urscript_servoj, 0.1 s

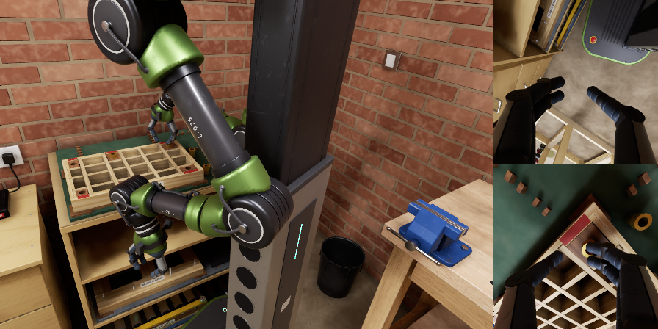R joints -2 5 105 19 -73 152, 551 -168 942, 3 1 -100, -86 -50 -3, 33, tips 0 -27 145, 12 23 144, -12 23 144. L joints 9 -48 128 0 -108 0, 131 229 834, 21 3 -98, -97 -15 -21, 32, tips 0 25 145, 12 -24 146, -12 -24 146. Torso joints 703. Base. Camera -417 563 1513, 51 -70 -49, -78 -62 7
servoj([-0.0330, 0.0923, 1.8410, 0.3333, -1.2800, 2.6606]) # right
rq_move(187) # right
set_thumb([0.000, -0.027, 0.145]) # right
set_index([0.012, 0.023, 0.144]) # right
set_middle([-0.012, 0.023, 0.144]) # right
servoj([0.1497, -0.8363, 2.2274, 0.0004, -1.8814, -0.0006]) # left
rq_move(190) # left
set_thumb([0.000, 0.025, 0.145]) # left
set_index([0.012, -0.024, 0.146]) # left
set_middle([-0.012, -0.024, 0.146]) # left
set_torso([0.703])
set_base([0.000, 0.000, 0.0000])

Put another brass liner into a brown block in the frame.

servoj([-0.0317, 0.0893, 1.8501, 0.3433, -1.2841, 2.6637]) # right
rq_move(173) # right
set_index([0.012, 0.029, 0.148]) # right
set_middle([-0.012, 0.030, 0.148]) # right
servoj([0.1464, -0.8356, 2.2323, 0.0018, -1.8879, 0.0029]) # left
set_torso([0.702])
set_base([0.000, 0.000, 0.0004])
